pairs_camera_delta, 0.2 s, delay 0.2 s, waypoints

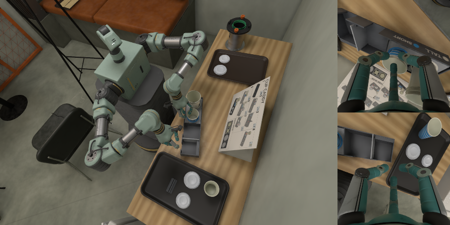R 33 161 952, 50 54 68, -45 83 -33, 28, tips 0 -22 147, 19 11 146, -19 11 146. L 108 7 1134, 38 65 66, -53 -43 73, 24, tips 0 20 146, 17 -10 146, -18 -10 146. Base. Camera 1130, -15 -44 -89

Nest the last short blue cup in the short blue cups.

R: position x=+0 y=+0 z=+0 grip=-1 thumb thumb_x=+0 thumb_y=+0 thumb_z=+0 index index_x=+0 index_y=+0 index_z=+0 middle middle_x=+1 middle_y=+0 middle_z=+0 | L: position x=-1 y=-2 z=-4 grip=+1 thumb thumb_x=+0 thumb_y=+0 thumb_z=+0 index index_x=+1 index_y=+0 index_z=+0 middle middle_x=+0 middle_y=+0 middle_z=+0 | base forward=+0 left=+0 turn_left=+0.0
